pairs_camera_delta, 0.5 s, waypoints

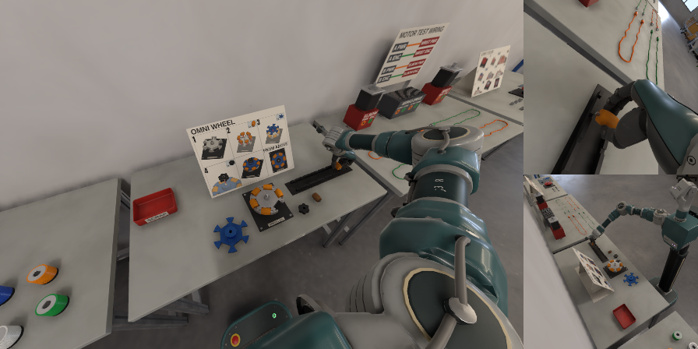R 359 -47 829, 0 65 76, 91 -32 27, 22, tips 15 29 124, 24 65 125, 6 66 124, -10 41 57, -22 40 52. Base. Head -26 49. Camera 648, 0 -65 -76

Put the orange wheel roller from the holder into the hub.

position x=-50 y=-24 z=-87 rotation rx=-2.5 ry=+3.6 rz=+18.0 grip=-15 thumb thumb_x=+1 thumb_y=+15 thumb_z=-5 index index_x=-1 index_y=-9 index_z=-3 middle middle_x=+0 middle_y=-7 middle_z=-3 ring ring_x=+0 ring_y=+2 ring_z=-2 little little_x=+0 little_y=+0 little_z=+0 | base forward=+0 left=+0 turn_left=+0.0
